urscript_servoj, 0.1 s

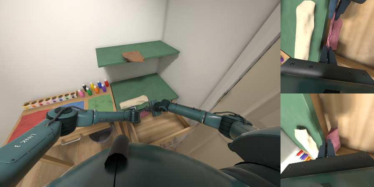R joints 37 38 -67 84 42 -38 -55, 527 -154 818, 49 33 -81, -82 -15 -56, 4. L joints 62 4 -111 72 26 -54 19, 506 -55 818, 57 -14 -81, -82 -15 -55, 4. Torso joints 508. Base. Head -10 45. Camera 109 -14 1438, 70 -12 -71, -17 -98 0
servoj([0.6425, 0.6678, -1.1719, 1.4743, 0.7265, -0.6674, -0.9670]) # right
rq_move(245) # right
servoj([1.0882, 0.0623, -1.9340, 1.2632, 0.4542, -0.9349, 0.3235]) # left
rq_move(246) # left
set_torso([0.508])
set_base([0.000, 0.000, 0.0000])
set_head([-0.1754, 0.7869])

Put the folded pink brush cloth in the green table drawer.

servoj([0.6420, 0.6558, -1.1861, 1.4234, 0.7646, -0.6378, -1.0025]) # right
rq_move(242) # right
servoj([1.0605, 0.0347, -1.9353, 1.1989, 0.4620, -0.9045, 0.3056]) # left
rq_move(250) # left
set_base([0.000, 0.000, -0.0004])
set_head([-0.1755, 0.7853])
